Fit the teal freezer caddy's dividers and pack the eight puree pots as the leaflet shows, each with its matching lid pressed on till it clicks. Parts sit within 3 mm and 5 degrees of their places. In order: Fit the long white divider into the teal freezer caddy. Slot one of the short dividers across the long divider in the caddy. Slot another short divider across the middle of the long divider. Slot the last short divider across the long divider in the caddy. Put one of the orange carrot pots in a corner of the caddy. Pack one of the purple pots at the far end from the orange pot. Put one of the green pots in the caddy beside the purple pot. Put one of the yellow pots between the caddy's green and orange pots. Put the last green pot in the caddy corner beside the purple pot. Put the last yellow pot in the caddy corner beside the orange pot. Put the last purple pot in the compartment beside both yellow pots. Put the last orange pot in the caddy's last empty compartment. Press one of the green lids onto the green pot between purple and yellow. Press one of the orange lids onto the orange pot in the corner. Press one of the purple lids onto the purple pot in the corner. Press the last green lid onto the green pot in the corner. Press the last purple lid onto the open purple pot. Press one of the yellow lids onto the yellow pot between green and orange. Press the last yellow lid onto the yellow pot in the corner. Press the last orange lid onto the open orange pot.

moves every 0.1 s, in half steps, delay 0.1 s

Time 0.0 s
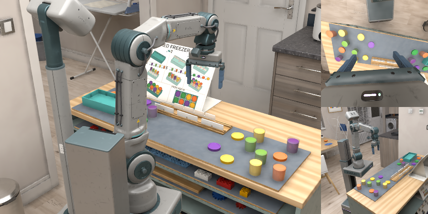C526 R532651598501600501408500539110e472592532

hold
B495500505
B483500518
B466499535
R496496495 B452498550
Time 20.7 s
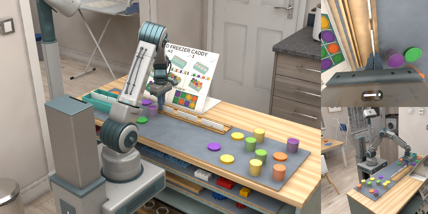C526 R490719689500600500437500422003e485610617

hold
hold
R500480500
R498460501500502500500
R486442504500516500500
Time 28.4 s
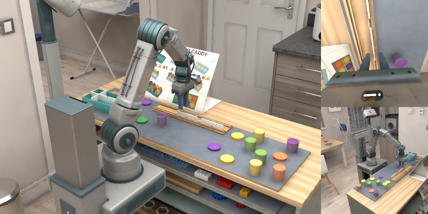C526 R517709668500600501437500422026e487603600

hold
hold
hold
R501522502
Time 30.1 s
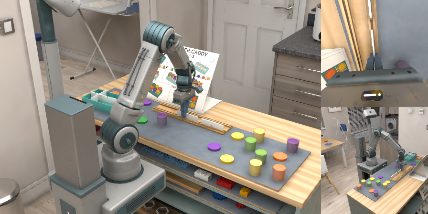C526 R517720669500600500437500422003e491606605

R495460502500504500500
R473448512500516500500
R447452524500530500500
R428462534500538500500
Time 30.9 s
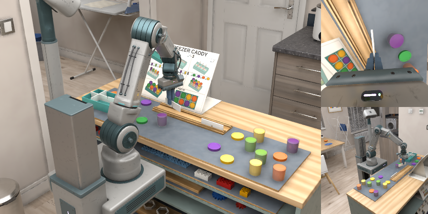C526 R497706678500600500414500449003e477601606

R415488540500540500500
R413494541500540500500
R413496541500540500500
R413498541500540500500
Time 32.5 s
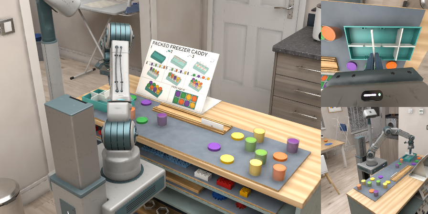C526 R428705711501600500416501553003e450614633

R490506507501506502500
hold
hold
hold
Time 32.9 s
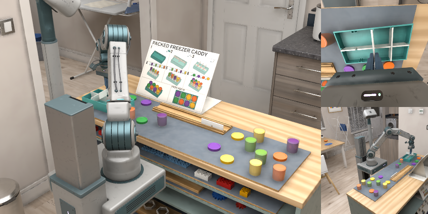C526 R425706712500600500418500558003e449615634

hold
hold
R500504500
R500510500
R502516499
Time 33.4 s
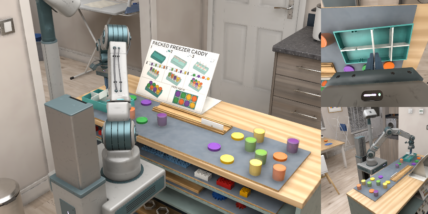C526 R425707712500600500418500557003e449615634

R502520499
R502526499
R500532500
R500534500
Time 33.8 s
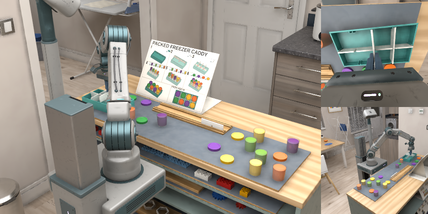C526 R425712712500600500418500557003e449616636

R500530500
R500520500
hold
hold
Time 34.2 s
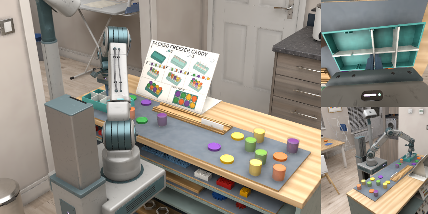C526 R425716712500600500418500557003e449618637

R500502500500500500519
hold
hold
hold
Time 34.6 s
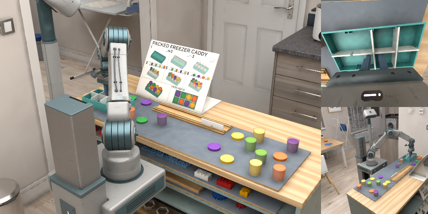C526 R425717712500600500418500557022e449618637

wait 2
R500474500
R505450496500498500504
R533444481502486499500
R567460464500474500500
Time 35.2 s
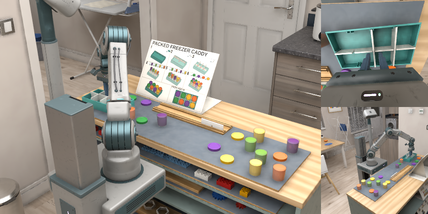C526 R426710712500600500417500556026e450614633

R592480450500466500500
R598494445498464501500e555468451
R602502444498462501500
R603504446498462501500
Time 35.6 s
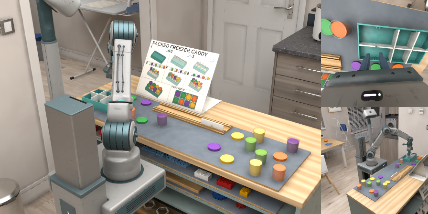C526 R444707702500600500406500535026e461607623

R602502444500462500500
R602502444500464500500
R602502444498464501500
R602502444498462501500
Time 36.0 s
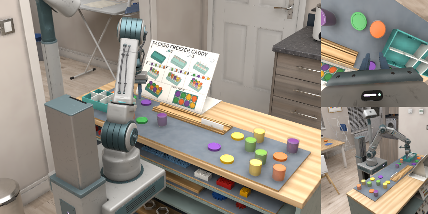C526 R465707690500600501400500509026e468603613

R602502444500462500500
R602502444500464500500
R602502444497464499500
R601502446497462499500
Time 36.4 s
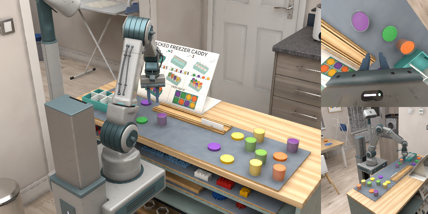C526 R486708679499600501401500483026e474600605

R602502444500462500500
R602502444500462500500
R602502444500462500500
R600502445500462500500
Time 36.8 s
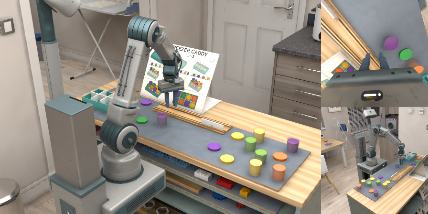C526 R507708667500600500409500458026e480600599

R602502444500464500500
R602502444500464500500
R601502446500464500500
R597502448500464500500
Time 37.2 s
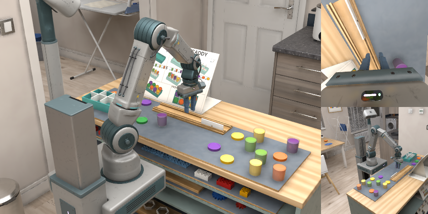C526 R528709656500600500423500436026e487601594

R579502456500470500500
R558502468500478500500
R530500484499488498500
R511500495
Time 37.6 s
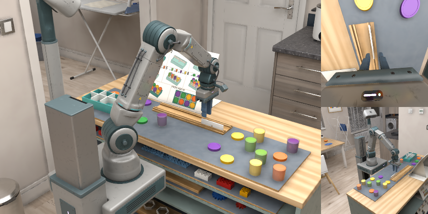C526 R543709647500600501437500422026e493603592

hold
R500500500
hold
hold
hold
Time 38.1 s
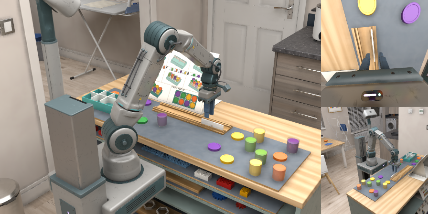C526 R543709647500600500438500422026e493603592

R503522501
R505544502
R503556503
R501548502
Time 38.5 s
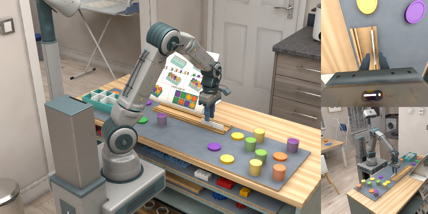C526 R544716648500600500438500422026e497606594

R500528500
hold
hold
R499500498500500500474
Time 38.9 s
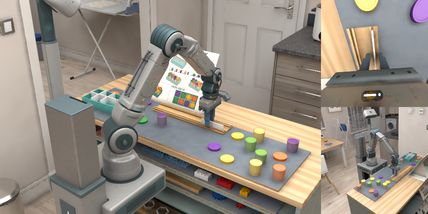C526 R544720648500600500438500422026e498607595

hold
R500500500
hold
hold
hold
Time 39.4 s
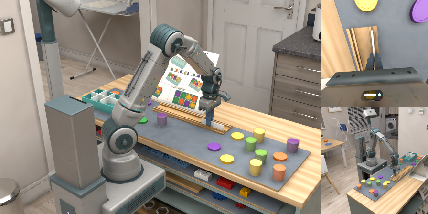C526 R544720648500600500438500422003e498607595

R500480500
R495462502500504500500
R468450516500516500500
R438456532500528500500
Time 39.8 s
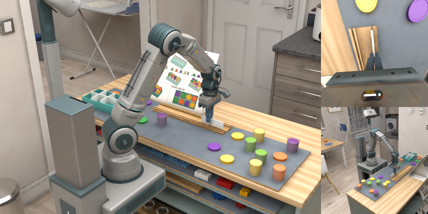C526 R542714649500600500434500425003e494604594

R413466545500536500500
R402478550500540500500
R401486553500540500500
R399488554500540500500
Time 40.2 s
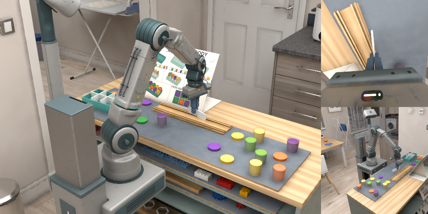C526 R523708659500600500416501445003e484600596

R398486552500540500500
R398486552500540500500
R401486553500540500500
R401488553500542500500
